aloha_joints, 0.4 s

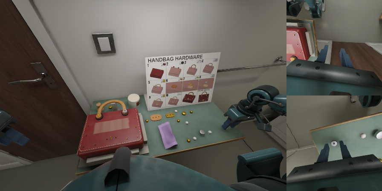R joints 107 102 -120 116 -99 79 -165, 294 -479 32, 0 0 -100, -1 100 0, 34. L joints 109 88 -97 131 -82 99 -146, 306 350 173, 1 1 -100, 16 99 1, 39. Torso joints 349. Base. Head -10 43. Camera 111 -15 482, 72 -13 -68, -18 -98 0
[1.908, 1.544, -1.689, 2.294, -1.427, 1.727, -2.541, 0.35, 1.863, 1.788, -2.098, 2.018, -1.736, 1.385, -2.888, 0.31, 0.349, 0.000, 0.000, 0.000, -0.176, 0.751]

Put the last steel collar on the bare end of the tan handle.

[1.908, 1.544, -1.689, 2.294, -1.427, 1.728, -2.540, 0.35, 1.847, 1.768, -2.116, 2.002, -1.743, 1.351, -2.882, 0.31, 0.348, 0.000, 0.000, 0.000, -0.176, 0.750]
